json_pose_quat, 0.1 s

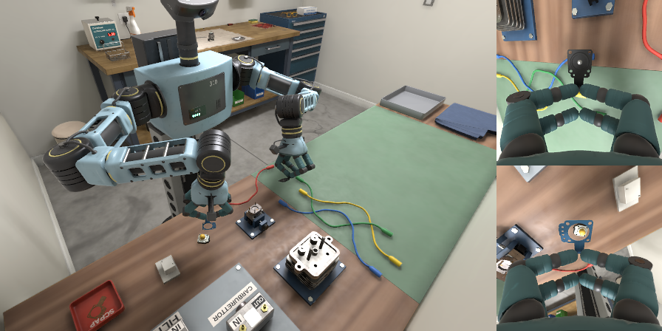R 436 -263 949, -20 -2 -98, -59 -79 14, 2, tips 19 -9 109, 19 9 110, -19 8 108, -19 -8 108. L 503 32 928, 33 -17 -93, -94 6 -35, 1, tips 19 8 109, 19 -9 109, -19 -8 108, -19 8 108. Base. Camera 804 -509 1460, -53 57 -63, 72 69 2
{"right": {"position": [0.436, -0.263, 0.949], "rotation": [0.044, 0.943, -0.317, -0.092], "gripper": 0.002, "thumb": [0.019, -0.009, 0.109], "index": [0.019, 0.009, 0.110], "middle": [-0.019, 0.008, 0.108], "ring": [-0.019, -0.008, 0.108]}, "left": {"position": [0.503, 0.032, 0.928], "rotation": [0.069, -0.661, 0.726, -0.176], "gripper": 0.001, "thumb": [0.019, 0.008, 0.109], "index": [0.019, -0.009, 0.109], "middle": [-0.019, -0.008, 0.108], "ring": [-0.019, 0.008, 0.108]}, "base": [0.000, 0.000, 0.000]}

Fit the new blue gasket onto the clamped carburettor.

{"right": {"position": [0.438, -0.210, 0.949], "rotation": [0.043, 0.968, -0.213, -0.128], "gripper": 0.000, "thumb": [0.019, -0.008, 0.109], "index": [0.019, 0.008, 0.109], "middle": [-0.019, 0.007, 0.108], "ring": [-0.019, -0.009, 0.109]}, "left": {"rotation": [0.068, -0.661, 0.726, -0.177], "gripper": 0.000, "index": [0.019, -0.008, 0.109]}}
